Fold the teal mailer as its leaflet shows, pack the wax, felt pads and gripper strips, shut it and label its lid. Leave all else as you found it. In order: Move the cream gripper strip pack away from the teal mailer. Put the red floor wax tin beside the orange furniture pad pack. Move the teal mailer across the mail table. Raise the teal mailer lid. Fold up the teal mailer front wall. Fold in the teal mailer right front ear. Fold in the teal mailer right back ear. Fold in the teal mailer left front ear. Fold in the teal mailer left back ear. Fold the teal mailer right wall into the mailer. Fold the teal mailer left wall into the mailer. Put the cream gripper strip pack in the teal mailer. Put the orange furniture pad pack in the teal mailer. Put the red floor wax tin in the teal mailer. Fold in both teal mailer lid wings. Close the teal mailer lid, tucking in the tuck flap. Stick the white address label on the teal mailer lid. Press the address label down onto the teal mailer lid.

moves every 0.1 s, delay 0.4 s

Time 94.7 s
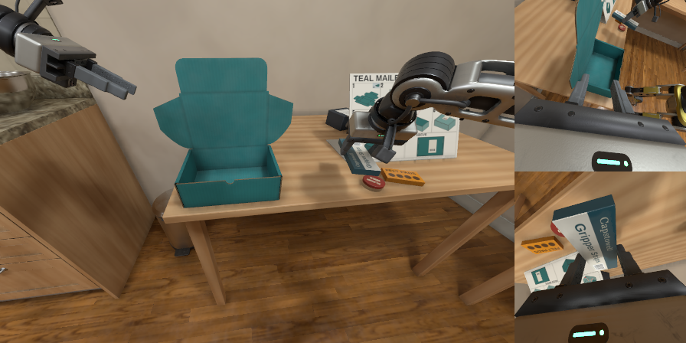C536 R562558348504585553400500506057e618517278 L436521344580558519525497403040e395526272 E493536

R447496495500470501500
R449497495500470500500
R450498496500470500500
R453499497500470501500
R457500497500470501500
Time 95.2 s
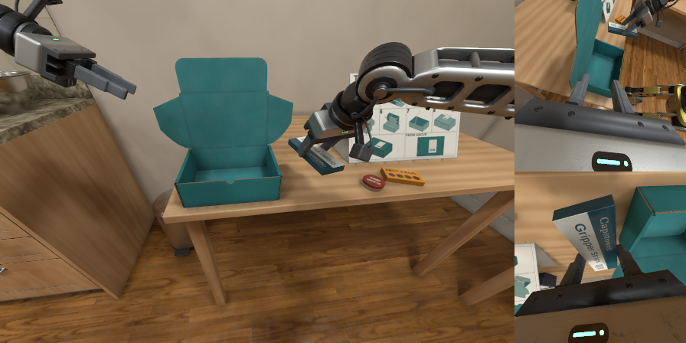C536 R532556345476585547411500455057e608512287 L436521344580558519525497403040e395526272 E493536

R460501497501470500500e475504518
R462501497501470500500
R464501497500471500500
R467501497500471500500
R469501498501472501500
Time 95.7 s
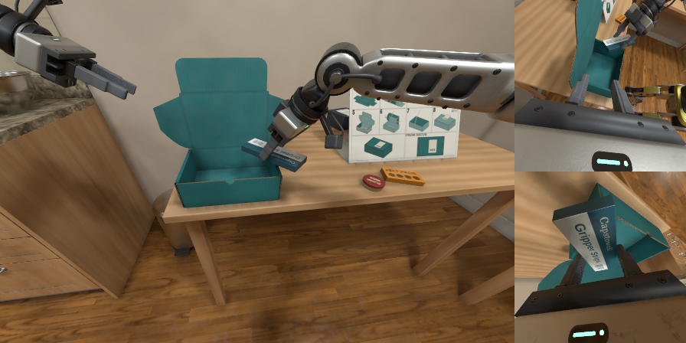C536 R506555342455585527448499414057e595514298 L436521344580558519525497403040e395526272 E493536

R472502498501474501500
R480502498500481500500
R490501499500490500500
hold
hold
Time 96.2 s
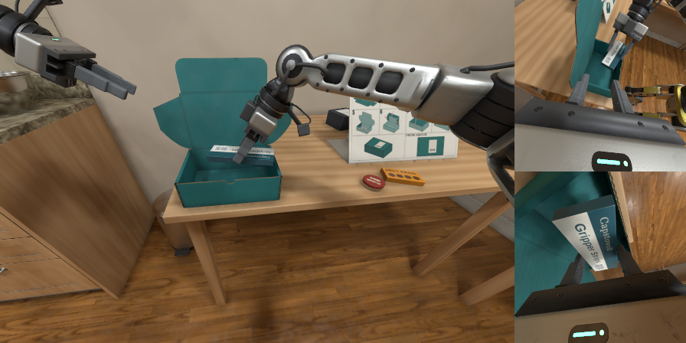C536 R488556341447585501499500400057e578520306 L436521344580558519525497403040e395526272 E493536

R500500500
hold
hold
R499510505
R498527513
R498540516
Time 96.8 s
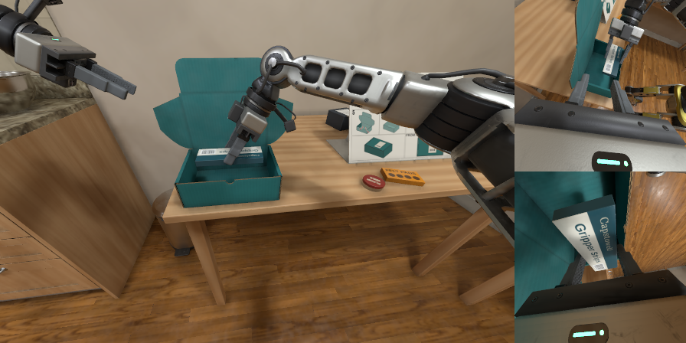C536 R484557340447585493512500401057e575521308 L436521344580558519525497403040e395526272 E493536

R499543512
R500540507
R500535503
R500525501
R500514500500500500515
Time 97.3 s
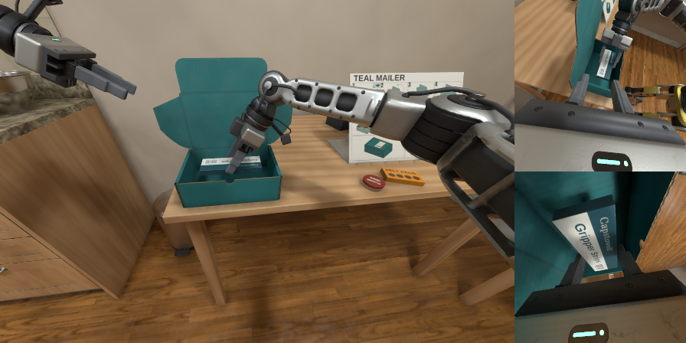C536 R483571346447585493512500401057e572528309 L436521344580558519525497403040e395526272 E493536

R500506500
hold
hold
hold
R500485500e501489499
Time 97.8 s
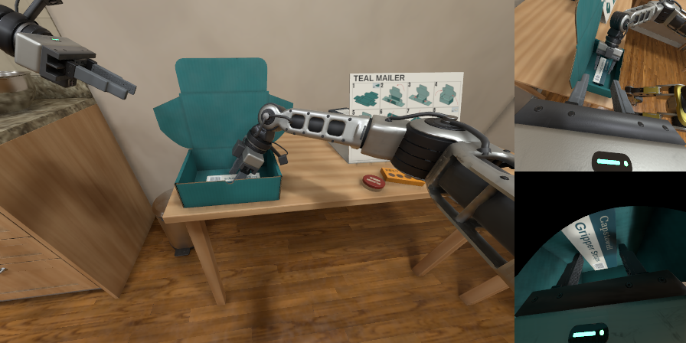C536 R483583346447585493512500401072e572534309 L436521344580558519525497403040e395526272 E493536

R500461499
R501444492
R502439482
R520454485500501497500
R546479497500503494503
R565497507499505492500
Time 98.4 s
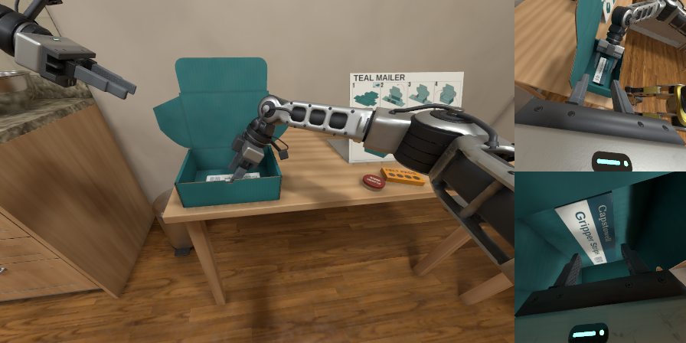C536 R483572346447585494512500401072e573527309 L436521344580558519525497403040e395526272 E493536

R572502510499506491500e540495483
R573502510499506490500e536494482
R572501510499506490504
R572501510499505490500
R572501510499505490500
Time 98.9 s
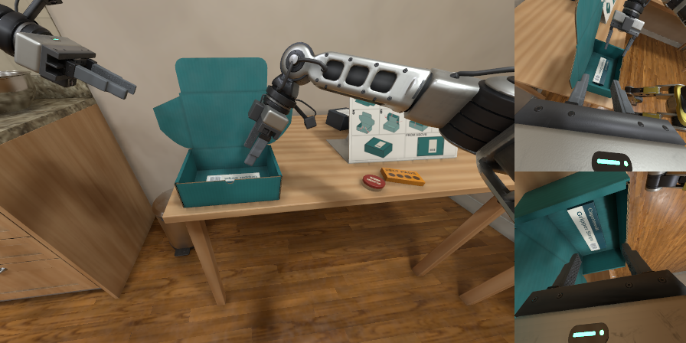C536 R500557343453588496508499400075e584520305 L436521344580557519525497403040e395526272 E493536

R572501509499506490500
R572500509499506490504
R571500509499506490500e515497486
R571501510499506490500e512496487
R572500510500506490500
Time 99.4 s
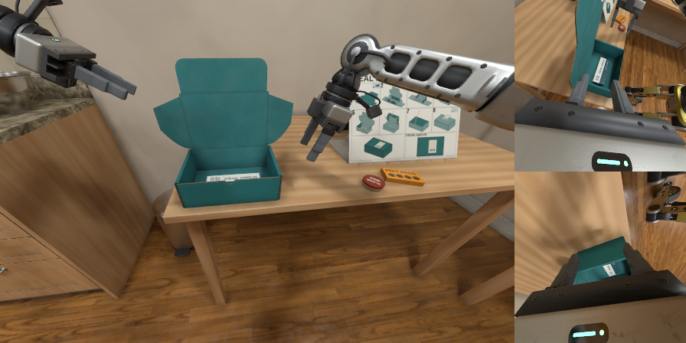C536 R539558349469595499497498400079e602519295 L436521344580557519525497403040e395526272 E493536

R572500510500505490503
R569500509499505490500
R566500509499505490500
R550500507500504493500
R527500504500502496500
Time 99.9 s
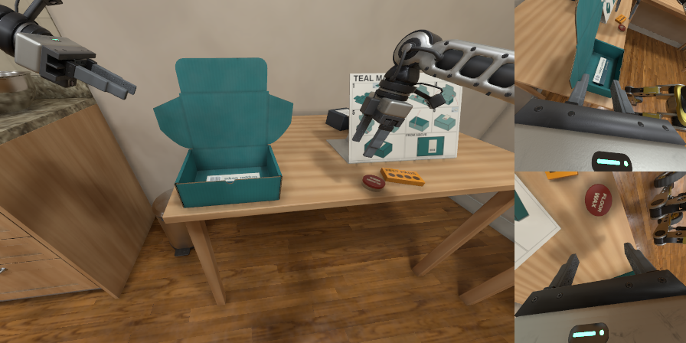C536 R581557355488599500484498401086e611519287 L436521344580558519525497403040e395526272 E493536

R509500502
R501500501
hold
hold
R513518498501501500500
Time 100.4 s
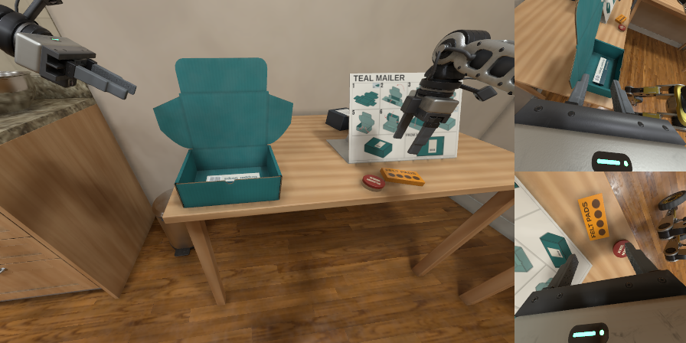C536 R607557358499600499478499403086e610518288 L436521344580558519525497403040e395526272 E493536

R525536495
R525545495500501500500
R514543498
R505540499
R501535500
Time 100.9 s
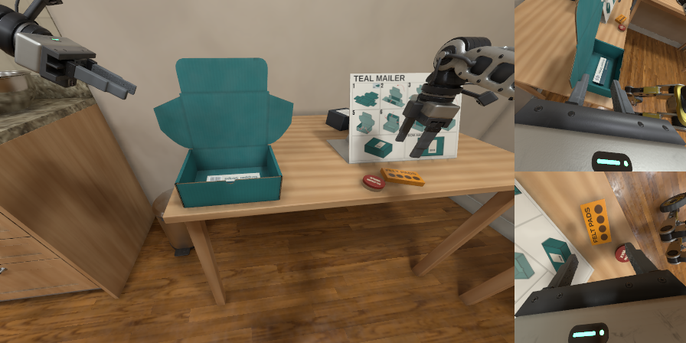C536 R612565357500600500477500403086e613522286 L436521344580558519525497403040e395526272 E493536

R500522500
R500510500
R500503500
hold
hold
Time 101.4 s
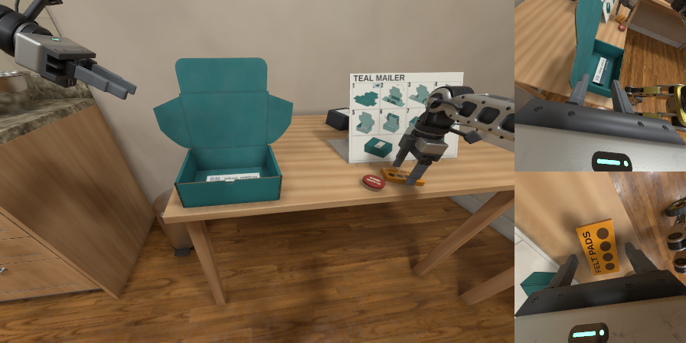C536 R616584356500600500477500403086e615529284 L436521344580558519525497403040e395526272 E493536

R500500500500500500466
hold
hold
hold
hold
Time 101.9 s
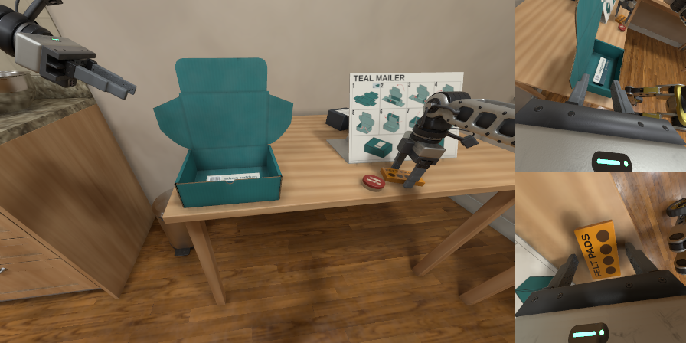C536 R616585356500600500476500403075e616529284 L436521344580558519525497403040e395526272 E493536

hold
R500482500e499490499
R499466500
R495464500
R488474499500499500500
R468481497500497500500
R448485494500495500500
